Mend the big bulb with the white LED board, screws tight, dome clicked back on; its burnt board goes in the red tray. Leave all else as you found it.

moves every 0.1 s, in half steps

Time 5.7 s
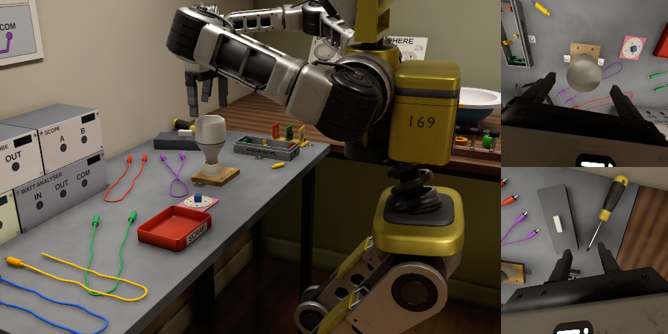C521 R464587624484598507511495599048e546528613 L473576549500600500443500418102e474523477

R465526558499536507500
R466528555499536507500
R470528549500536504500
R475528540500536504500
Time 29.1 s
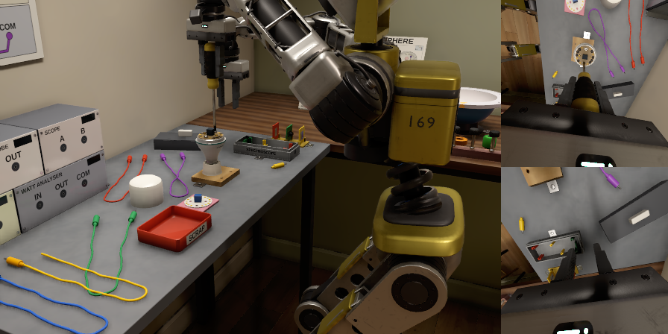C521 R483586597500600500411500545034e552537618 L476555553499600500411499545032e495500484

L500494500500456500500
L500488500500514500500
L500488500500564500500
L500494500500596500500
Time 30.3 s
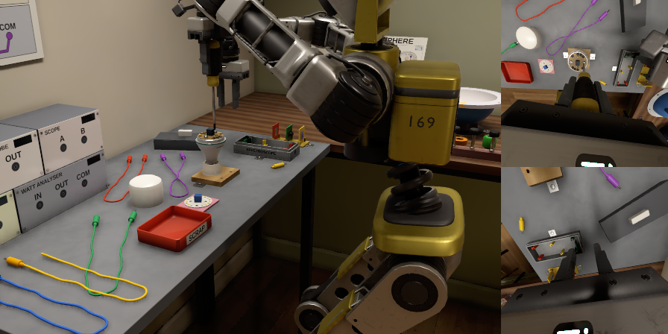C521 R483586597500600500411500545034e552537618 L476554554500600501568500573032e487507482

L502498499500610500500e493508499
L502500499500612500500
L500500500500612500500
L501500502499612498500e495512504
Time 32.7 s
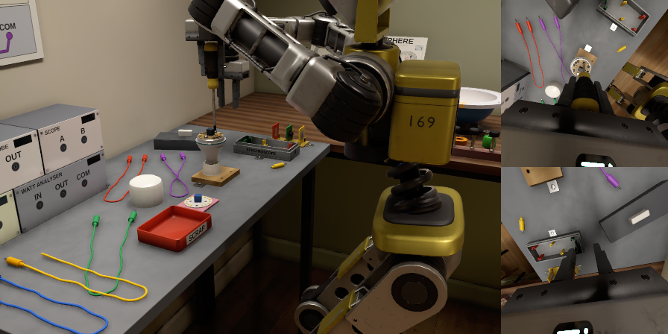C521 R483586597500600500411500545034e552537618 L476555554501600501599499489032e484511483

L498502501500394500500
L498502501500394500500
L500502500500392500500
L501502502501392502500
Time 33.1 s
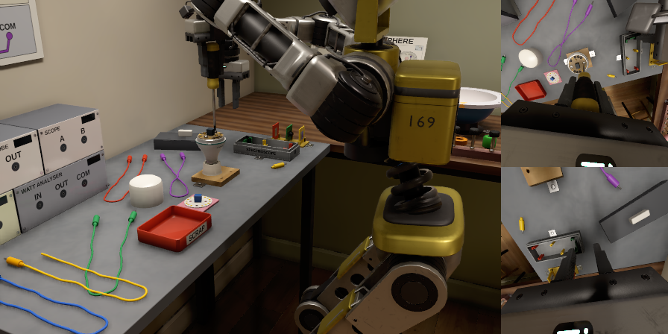C521 R483586597500600500411500545034e552537618 L476555554500600501577499563032e486508482

L500502500501394502500
L498502501500394500500
L498502501500392500500
L498502501500392500500
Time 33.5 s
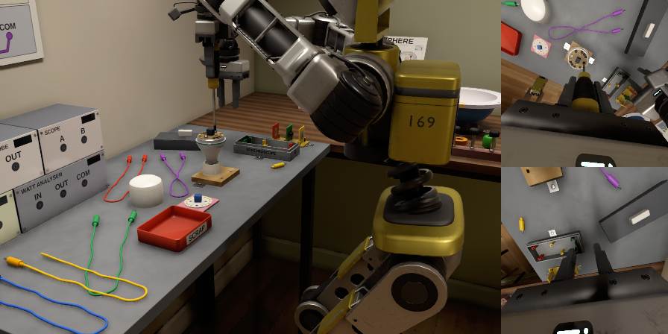C521 R483586597500600500411500545034e552537618 L476555554499600501509499600032e488505482

L500502500500394500500
L500502500500394500500
L500502500501392502500
L500502500500392500500
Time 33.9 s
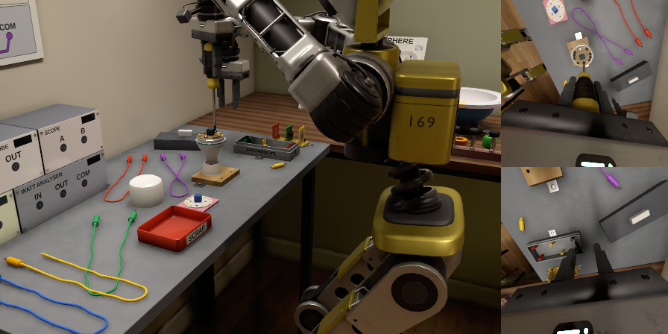C521 R484586597500600500411500545034e552537618 L476555553499600500435499576032e491502483

L500502500500394500500
L500502500500400500500
L500502500500438500500
L500502500500478500500
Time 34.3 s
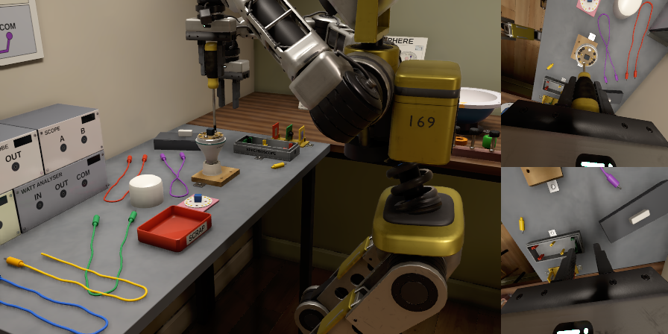C521 R484586597500600500411500545034e552537618 L476555553499600500404499528032e494500484

hold
hold
L498494501498518501500
L498488501498538501500
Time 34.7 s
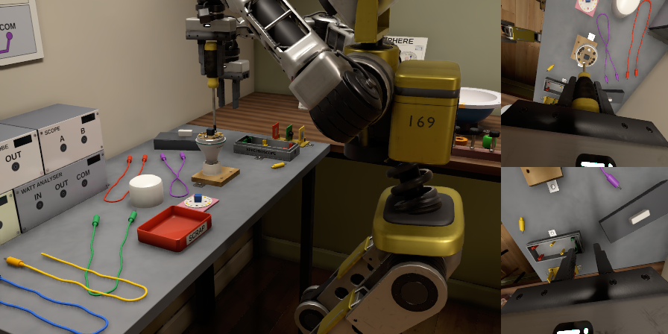C521 R483586597500600500411500545034e552537618 L476555554499600499407499536032e494501484

L500488500500568500500
L500494500502596499500e490504493
L500498500500610500500
L501500502500612500500
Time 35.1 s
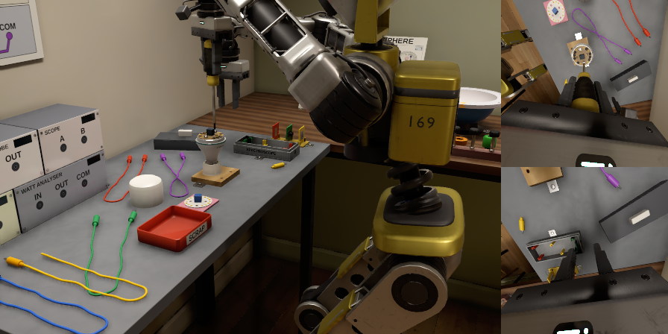C521 R483586597500600500411500545034e552537618 L476554554499600500443499582032e492502483

L500500500500612500500
L500498500500612500500
L500498500500612500500
L500500500500610500500
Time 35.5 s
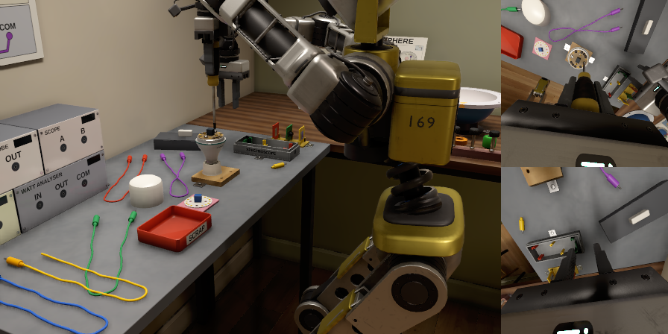C521 R483586597500600500411500545034e552537618 L476553554499600501533500594032e488505482

L500500500500610500500
L503500501500612500500
L503498501500612500500
L502498499500612500500
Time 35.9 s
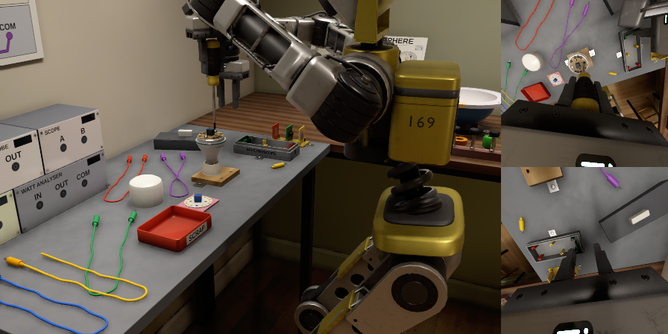C521 R483586597500600500411500545034e552537618 L476553554500600501592500539032e485509482

L500500500500612500500e494510501
L500500500499612498500
L500500500499612498500
L502500499500612500500
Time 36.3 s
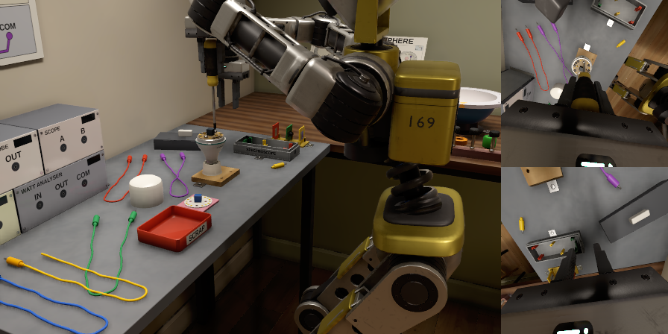C521 R483586597500600500411500545034e552537618 L476554554501600500591499458032e484512483

L502500499500612500500
L500498500500612500500
L500498500500612500500
L500500500500612500500
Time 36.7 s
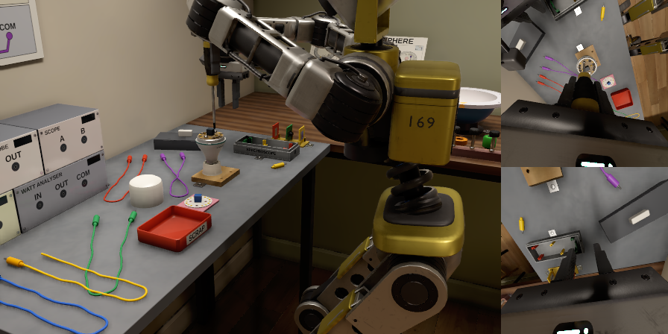C521 R483586597500600500411500545034e552537618 L476553553501600500530499405032e483514484

L502500499500612500500
L500500500500604500500
L500508500500572500500
L500514500
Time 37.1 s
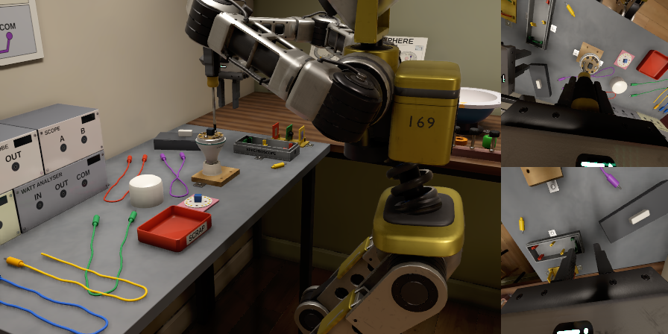C521 R483586597500600500411500545034e552537618 L476555554500600499468499405032e482517484

L500508500500468500500e501494497
L500502500500418500500e504488498
L501502502500396500500
L501502502500394500500
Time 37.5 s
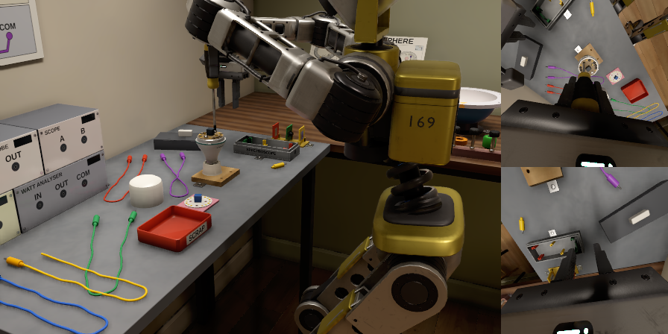C521 R483586597500600500411500545034e552537618 L476555554501600500526499403032e482515484

L498502501500394500500
L498502501500394500500
L498502501500392500500
L501502502500392500500
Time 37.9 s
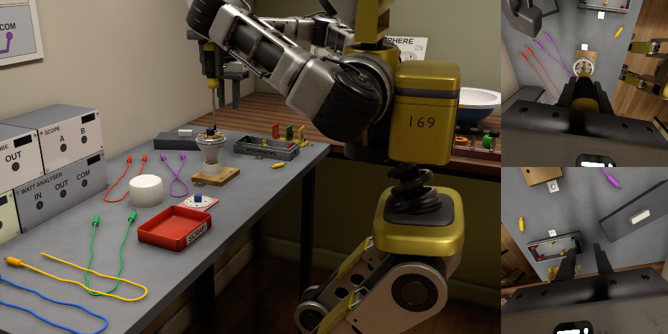C521 R483586597500600500411500545034e552537618 L476555554501600500587499451032e483514483

L501502502500392500500e509482496
L500502500500394500500
L500502500500394500500
L498502501500394500500
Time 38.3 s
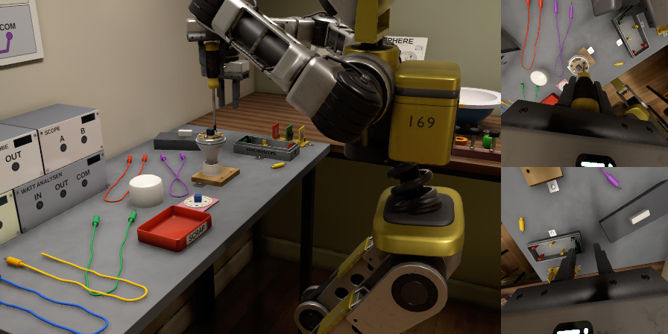C521 R483586597500600500411500545034e552537618 L476555554500600501596499528032e484510482

L498502501500392500500
L500502500500392500500
L500502500501394502500
L500502500500394500500
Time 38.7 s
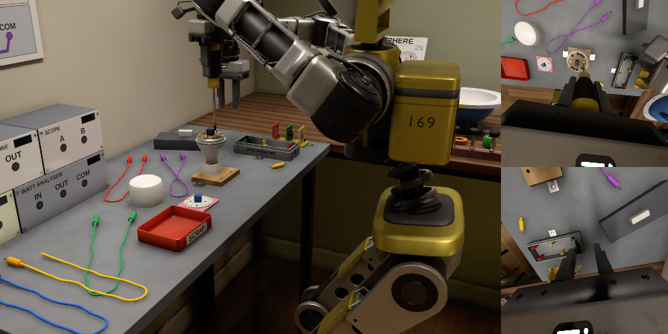C521 R484586597500600500411500545034e552537618 L476555554499600501547499588032e486507482

L498502501500392500500e517482503
L498502501500392500500
L500502500500394500500
L500502500501394502500
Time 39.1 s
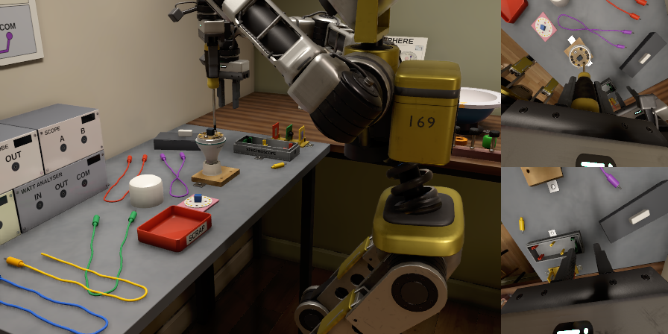C521 R483586597500600500411500545034e552537618 L476555554499600501470499595032e490504483

L500502500501394502500
L500502500500392500500
L500502500500392500500
L500500500500404500500
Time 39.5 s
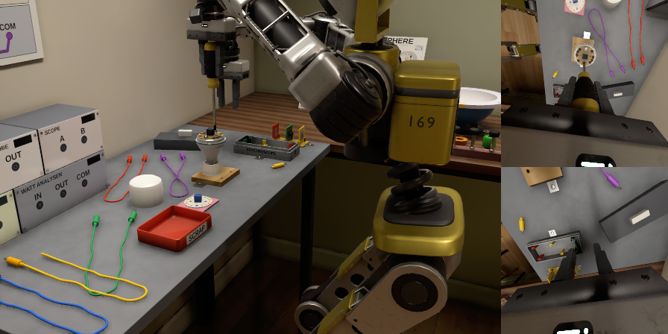C521 R483586597500600500411500545034e552537618 L476555553499600500411499545032e493501483

L500486500500454500500
L498470501500512500500
L500472500500564500500
L501488502500596500500
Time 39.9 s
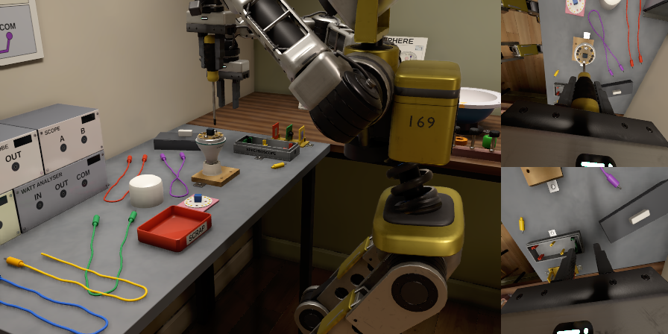C521 R484586597500600500411500545034e552537618 L476551553499600500421499561032e494501484

L500498500500610500500e489506496
L500500500500612500500
L500498500501612502500
L500498500500612500500
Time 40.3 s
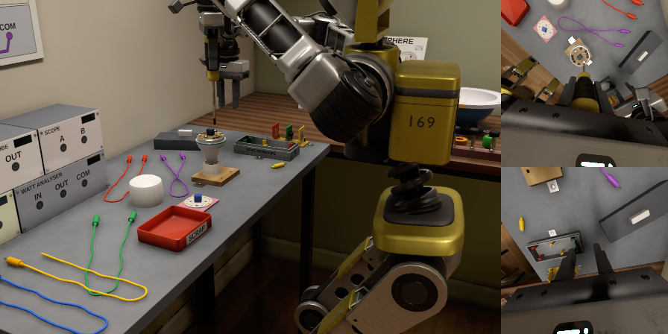C521 R483586597500600500411500545034e552537618 L476551554499600501482499598032e491503483

L500498500500610500500
L501498502500610500500
L500498500500612500500
L500498500500612500500
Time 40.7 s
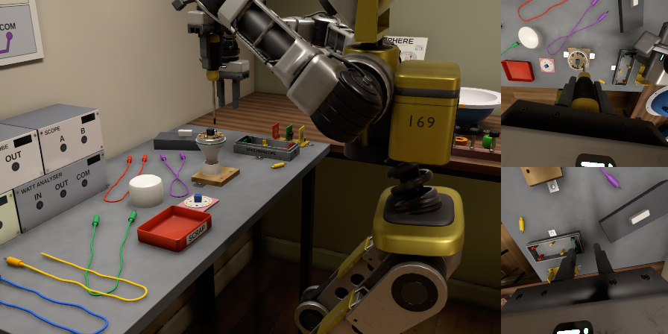C521 R483586597500600500411500545034e552537618 L476550554500600501568500573032e488506483

L502498499500612500500
L502498499500612500500
L500498500500612500500
L500498500500612500500
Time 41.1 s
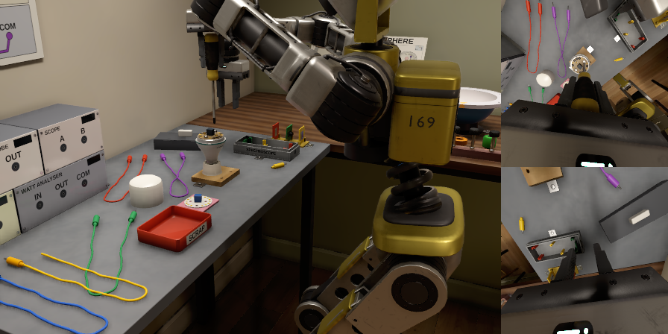C521 R483586597500600500411500545034e552537618 L476550554500600501600500498032e485509483

L502498499500612500500e495508504
L502498499500612500500
L500500500500610500500
L500500500500612500500
